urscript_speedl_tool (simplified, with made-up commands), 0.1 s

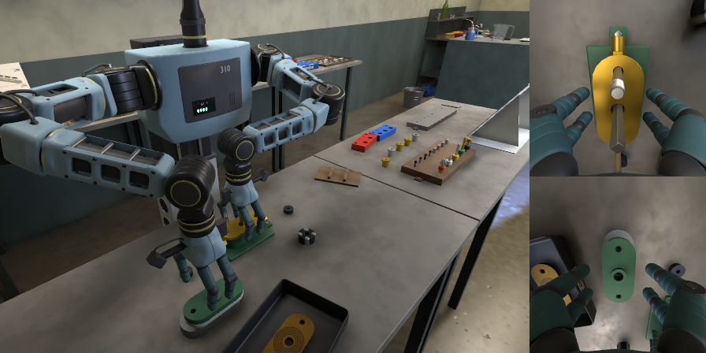R -116 466 422, 0 100 0, -68 0 73, 69, tips 19 -43 131, 19 43 131, -19 43 131, -19 -43 131. L -66 504 648, 0 100 1, 68 0 -74, 70, tips 19 43 130, 19 -43 130, -19 -43 130, -19 43 130. Base. Camera 554, -1 49 87, 100 2 0

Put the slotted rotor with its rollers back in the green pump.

right: speedl(in_tool([0.000, 0.000, 0.000, 0.00, 0.00, 0.00]), a=5)
right: rq_move(96)
right: set_thumb([0.000, 0.000, 0.000])
right: set_index([0.000, 0.000, 0.000])
right: set_middle([0.000, 0.000, 0.000])
right: set_ring([0.000, 0.000, 0.000])
left: speedl(in_tool([0.004, -0.003, -0.134, 0.00, 0.00, 0.00]), a=5)
left: rq_move(95)
left: set_thumb([0.000, 0.000, 0.000])
left: set_index([0.000, 0.000, 0.000])
left: set_middle([0.000, 0.000, 0.000])
left: set_ring([0.000, 0.000, 0.000])
set_base([0.000, 0.000, 0.00])
